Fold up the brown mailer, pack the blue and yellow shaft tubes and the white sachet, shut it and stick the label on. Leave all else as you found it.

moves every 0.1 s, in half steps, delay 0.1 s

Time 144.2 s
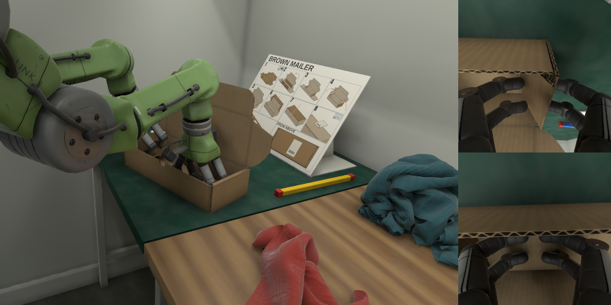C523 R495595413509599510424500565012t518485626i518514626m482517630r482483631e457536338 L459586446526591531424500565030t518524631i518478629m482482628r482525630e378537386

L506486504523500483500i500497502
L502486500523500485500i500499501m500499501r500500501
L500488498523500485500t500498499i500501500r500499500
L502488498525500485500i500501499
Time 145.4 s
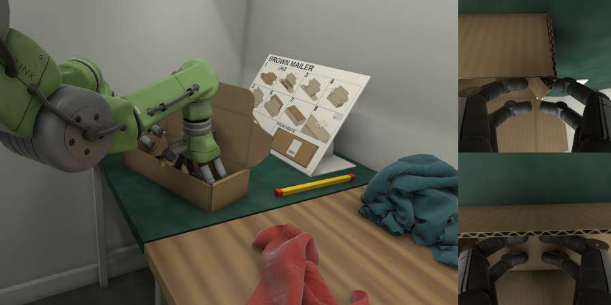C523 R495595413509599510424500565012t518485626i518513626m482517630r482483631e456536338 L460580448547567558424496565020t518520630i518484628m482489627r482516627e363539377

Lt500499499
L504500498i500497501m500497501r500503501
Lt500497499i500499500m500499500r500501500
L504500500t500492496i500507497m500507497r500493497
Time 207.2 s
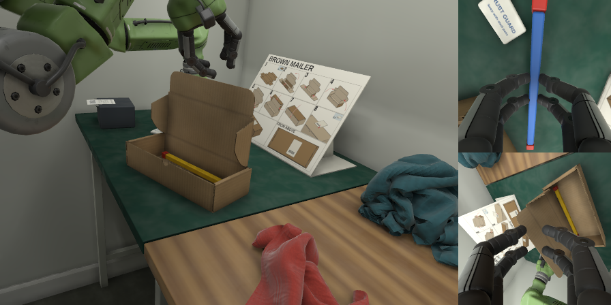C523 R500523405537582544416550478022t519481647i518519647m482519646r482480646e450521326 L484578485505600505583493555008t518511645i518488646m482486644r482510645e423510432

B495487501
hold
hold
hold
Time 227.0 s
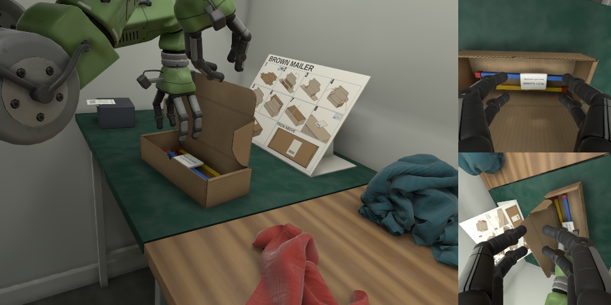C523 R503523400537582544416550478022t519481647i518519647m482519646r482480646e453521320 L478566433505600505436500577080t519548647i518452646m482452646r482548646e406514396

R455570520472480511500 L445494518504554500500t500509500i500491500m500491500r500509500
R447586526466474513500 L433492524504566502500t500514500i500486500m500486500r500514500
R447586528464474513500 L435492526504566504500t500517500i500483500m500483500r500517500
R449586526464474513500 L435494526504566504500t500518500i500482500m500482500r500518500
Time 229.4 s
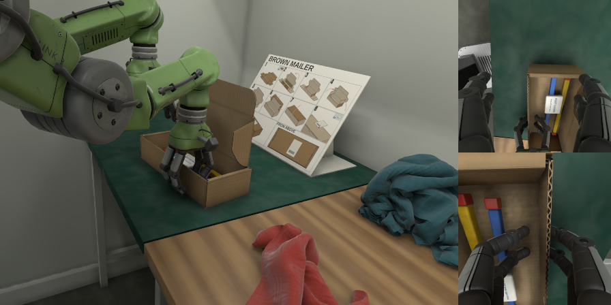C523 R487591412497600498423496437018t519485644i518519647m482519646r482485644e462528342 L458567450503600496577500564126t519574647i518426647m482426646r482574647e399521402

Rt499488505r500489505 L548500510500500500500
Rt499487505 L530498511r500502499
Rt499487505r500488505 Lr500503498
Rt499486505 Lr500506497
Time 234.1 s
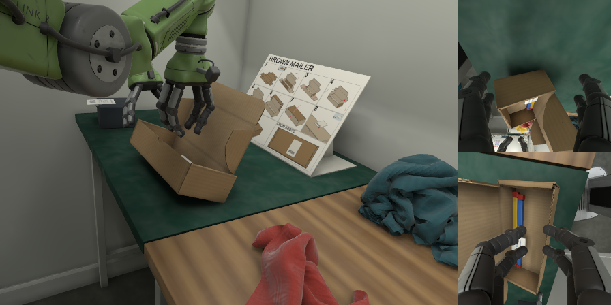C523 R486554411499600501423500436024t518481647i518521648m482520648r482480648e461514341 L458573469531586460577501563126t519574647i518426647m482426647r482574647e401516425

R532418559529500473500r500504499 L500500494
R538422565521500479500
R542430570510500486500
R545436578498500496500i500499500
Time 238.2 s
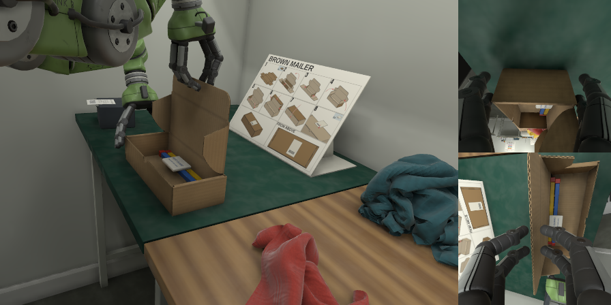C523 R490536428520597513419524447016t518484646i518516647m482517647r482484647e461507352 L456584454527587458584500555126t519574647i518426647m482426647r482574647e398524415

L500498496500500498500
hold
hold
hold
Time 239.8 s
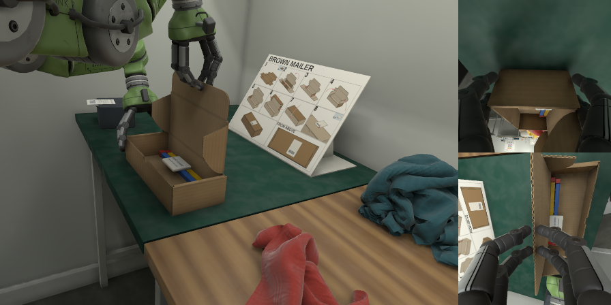C523 R490536428520597513419524447005t518489647i518510647m482510647r482490647e461507352 L456585454527587458584500555109t519562647i518437647m482426646r482568646e398524415

Rt500505500i500500499m500500499r500500499 Lt500478504i500540503m500545505r500457503
R500500498t500505498i500491496m500492496r500509496 Lt500477502i500538500m500544503r500456501
Rt500514492i500477487m500478488r500523488 Lt500484501
Rt500522486i500465478m500466479r500533479 Lt500497500i500507499m500536503r500461502
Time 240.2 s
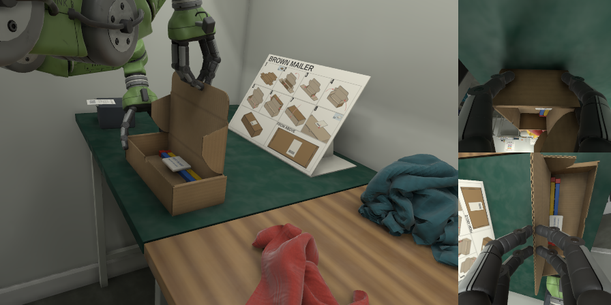C523 R490536428520597513419524447000t518493647i518509647m482509647r482492647e461507352 L456585454527587458584500555062t519545651i518466651m482435649r482564648e398524415

Rt500523485i500464475m500465476r500535476 Lt500526496i500468495m500502498r500495499
Rm500466477 Lt500521495i500461493m500506497r500494498
Ri500465477 Li500457491m500508496r500493498
Ri500466477m500467478r500534477 Li500470491m500509498r500491500
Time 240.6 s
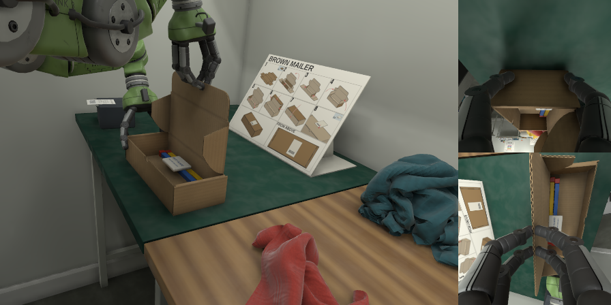C523 R490536428520597513419524447000t518493646i518506646m482506646r482494646e461507352 L456585454527587458584500555090t519558649i518452649m482434647r482565646e398524415

Li500496499m500509500r500490501
Li500508503m500510501r500488502
Li500513505m500511502r500487502
Lm500512502r500486502
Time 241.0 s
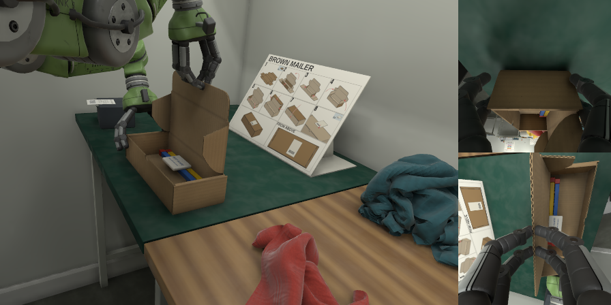C523 R490536429520597513419524447000t518494646i518506646m482506646r482494646e461507352 L457585454528587458584500555113t519560646i518431644m482435644r482566644e398525415

Lm500513503r500484503
R496500496504500492500 Lr500483503
R492500492513500480500 Lm500514503r500482503
R486500488517500473500 Lm500516503r500481503
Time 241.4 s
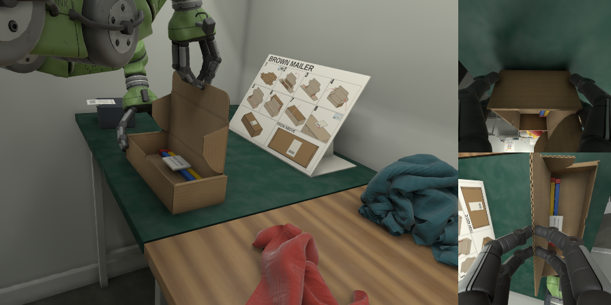C523 R490536429522597514419526447000t518493646i518506646m482506646r482494646e460508351 L457585454527587458584500555105t519560646i518439647m482435644r482566645e398525415

R486502488519500469500 Lm500517504r500480504
R484504487519500469500 Lm500518504
R483506485519500469500 Lm500519504r500478504
R481510485521500469500 Lm500520503r500477503
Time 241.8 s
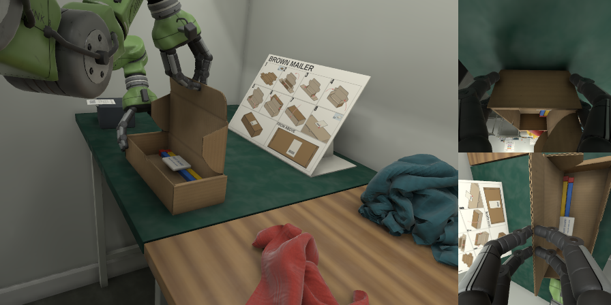C523 R488536427541587527427549452000t518493646i518506646m482506645r482493646e455517342 L456585454528587458584500555104t519560646i518440647m482435646r482565645e398524415

R479512483521500469500 Lr500476503
R479516481519500469500 Lm500521503r500475503
R481522483517500471500t500525485i500467479m500468480r500536476 Lm500522503r500474503
R485526485515500475500 Lm500523502r500473502
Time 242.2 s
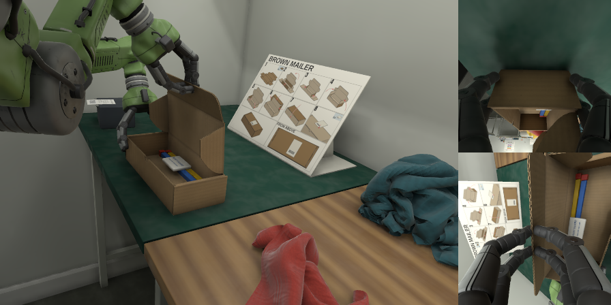C523 R484538424558572538440570461000t518492646i518506646m482506645r482492647e452525330 L456585454527587458584500555104t519560646i518440647m482435646r482565646e398524415

R488530490513500478500 Lm500524502r500472502
R490534490509500484500 Lr500471502
R490536490504500490500 Lm500525502r500470502
R492538492502500494500t500524485i500467478m500468479 Lm500526502r500469502
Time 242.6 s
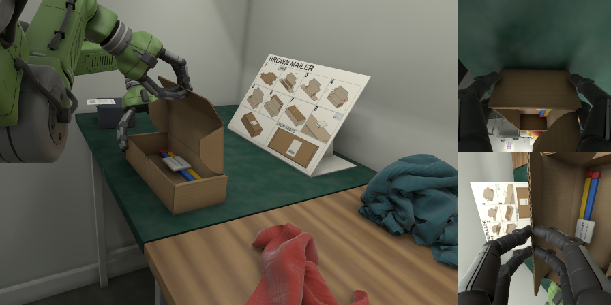C523 R480540422568557545452582469000t518492646i518505645m482505645r482492647e452529322 L456585453527587458584500555104t519560646i518440647m482436646r482565646e398524415

R492540492502502494500 Lr500468502
R494534492 Lm500527501r500467501
R498524494498500498500t500523487i500466476m500467477r500534477 Lm500528501r500466501
Lm500529501r500465501
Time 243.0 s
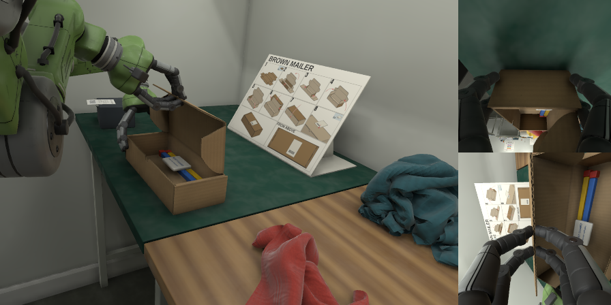C523 R478545421571552547456585472000t518493645i518506646m482506646r482494646e452531319 L456585454527587458584500555104t519560646i518440647m482436646r482565646e398524415

Ri500465475m500466475r500533478 Lm500530501r500465501
Lm500531501r500464501
R502520498500502498500 Lm500532501r500463500
R502538498506502488500 Lr500462500
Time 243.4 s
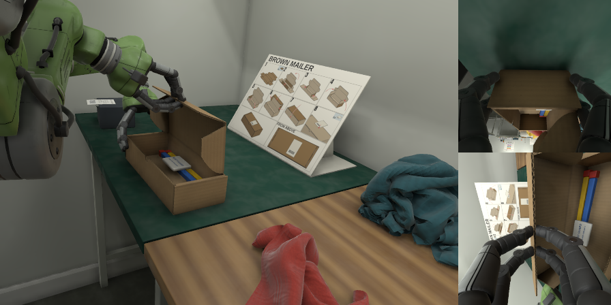C523 R478545421571551547457586472000t518494645i518506646m482506646r482494646e453531319 L456585454527587458583500555104t519560646i518440647m482436646r482565646e398524415

R502552498511502480500 Lm500533501r500461500
R506558500513500478500 Lm500534501
R508550500509500484500t500521488i500464474m500465476r500533480 Lm500535501r500460500
R506534500 Lr500459500
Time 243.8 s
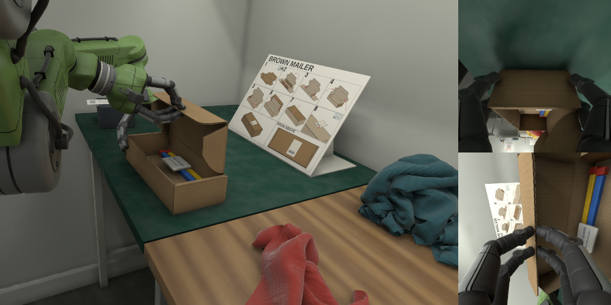C523 R479551421578537551469593481000t518494645i518507647m482507647r482493645e453534316 L456585454527587458583500555104t519560646i518440647m482436646r482565646e398524415

R504522498496502500500t500520489m500464474 Lm500536501
Rm500463472 Lm500537500r500458500
Lm500538500
R500522496492502508500t500510495i500479489m500479488r500518492 Lr500457500
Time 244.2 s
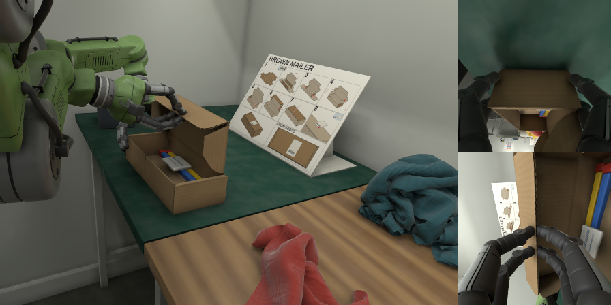C523 R479553421579531553474595484000t518494645i518507647m482508647r482493645e454535315 L456585454527587458583500555104t519560646i518440647m482436646r482565646e398524415

R494530492490502512500t500501500i500499500m500500501r500501500 Lm500539500
R494534492485502517500t500499500i500501500m500501500r500499500 Lm500540500r500456500
R498530494483502519500t500498500i500501499m500501499
R502524498483502519500t500499499i500500498m500500498r500499500 Lm500541500r500455500
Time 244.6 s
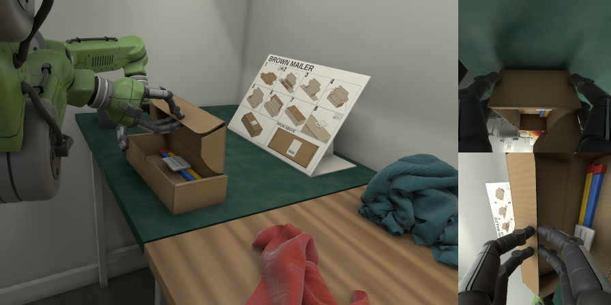C523 R478556421577537552469593480003t518492646i518511649m482511649r482490645e454535315 L456585454527587458583500555104t519560646i518440647m482436646r482565646e398524415

R504520498485502519500t500499499i500501499m500502499r500501499 Lr500455499
R504518498487500518500t500491500i500510499m500509499r500495499 Lm500542499r500454499
R504516498487500518500t500485501i500515499m500514499r500490499
R504514498485502517500t500481502i500518500m500518500r500483499 Lm500543499
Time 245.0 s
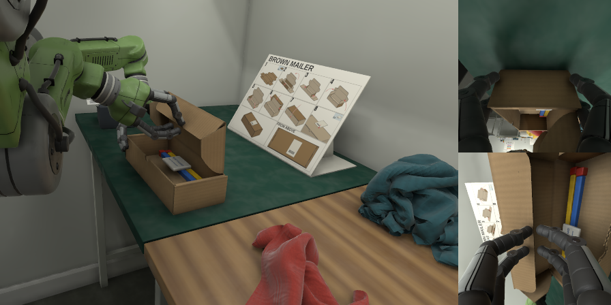C523 R478559421572550548458586473007t518489645i518512647m482512647r482482647e453534317 L456585454527587458583500555104t519560646i518440647m482436646r482564646e398524415

R504514500485502517500t500480501i500519500m500519500r500479499 Lm500544499
R502512498487500518500t500483501i500516500m500516500r500478498
R500506496487500518500t500486500r500483498 Lm500545499
R494494492485500521500t500490500r500497501
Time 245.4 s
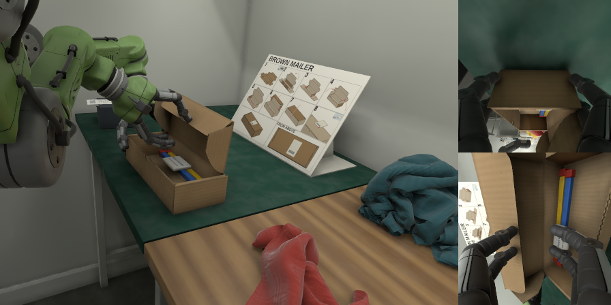C523 R478562421566562543448578466051t518465646i518533647m482533647r482460646e453533319 L456585454527587458583500555104t519560646i518440647m482436646r482565646e398524415

R484476487481502527500r500506502 Lm500546499
R479464483479502531500r500509502
R477458483479500533500t501500500r500503501
R481456485477500533500t500504500r500504500
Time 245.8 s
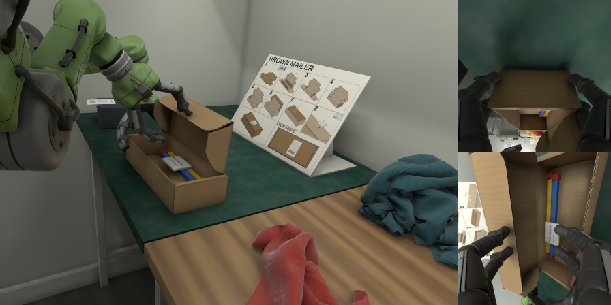C523 R475557418554577535436564458066t518456646i518538647m482538647r482458646e452530323 L456585454527587458583501555104t519560646i518440647m482436646r482565646e398524415

R488450492477500533500t500505500
R496448498477500533500t500505500
R502450502477500533500t500506500i500490499m500490499r500510499
R516456511479500533500t500506500i500489499m500489499r500511499
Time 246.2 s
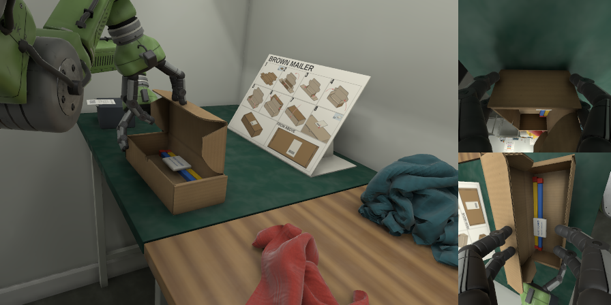C523 R472548416534591522424541450062t518460646i518538647m482538647r482461646e452521332 L456585454528587458584500555104t519560646i518440647m482436646r482565646e398525415

R537466521479500533500t500501500i500501500m500501500r500499500
R553474532479500533500t500498500r500495501
R559478536481500531500
R547484528485500523500
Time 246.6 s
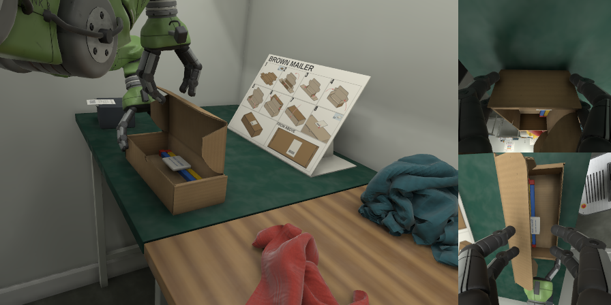C523 R478541421511599506417513446055t518464646i518534647m482534646r482465646e458508347 L456585454528587458584500555104t519560646i518440647m482436646r482565646e398525415

R524490511
R504496498500500502500i500501500
R496498494
hold
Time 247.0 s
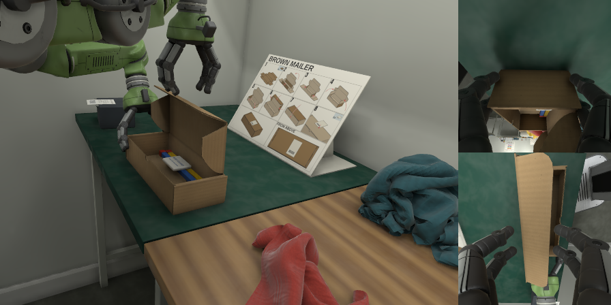C523 R484539425500600499416500445059t518462646i518537647m482537646r482462647e463501354 L457585454527587458584500555104t519560646i518440647m482436646r482565646e398525414

hold
hold
R500502500
hold
